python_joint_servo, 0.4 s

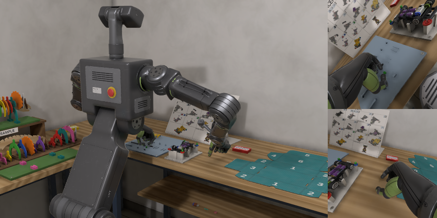R joints -49 75 2 121 -17 -12 114, 340 -309 47, 20 48 -86, 98 -13 15, 17, tips 15 24 124, 15 70 125, 7 44 74, -10 40 66, -21 39 60. L joints 38 44 -87 129 7 -71 66, 316 77 12, 0 1 -100, -91 42 1, 7, tips 18 -31 106, 18 -63 108, 7 -43 74, -10 -40 66, -22 -39 60. Torso joints 458. Base. Camera -1182 -1092 664, 80 56 -23, 57 -82 0
right.servo_j([-0.847, 1.314, 0.033, 2.108, -0.289, -0.203, 1.989])
right.gripper.move(0.017)
right.move_thumb(0.015, 0.024, 0.124)
right.move_index(0.015, 0.070, 0.125)
right.move_middle(0.007, 0.044, 0.074)
right.move_ring(-0.010, 0.040, 0.066)
right.move_little(-0.021, 0.039, 0.060)
left.servo_j([0.667, 0.762, -1.523, 2.244, 0.118, -1.239, 1.160])
left.gripper.move(0.007)
left.move_thumb(0.018, -0.031, 0.106)
left.move_index(0.018, -0.063, 0.108)
left.move_middle(0.007, -0.043, 0.074)
left.move_ring(-0.010, -0.040, 0.066)
left.move_little(-0.022, -0.039, 0.060)
torso.move(0.458)
base.move(0.000, 0.000, 0.000)

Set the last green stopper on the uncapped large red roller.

right.move_middle(0.006, 0.043, 0.073)
right.move_little(-0.021, 0.039, 0.059)
left.servo_j([0.644, 0.756, -1.526, 2.212, 0.081, -1.198, 1.172])
left.move_thumb(0.017, -0.031, 0.106)
left.move_index(0.017, -0.063, 0.108)
left.move_little(-0.021, -0.039, 0.059)
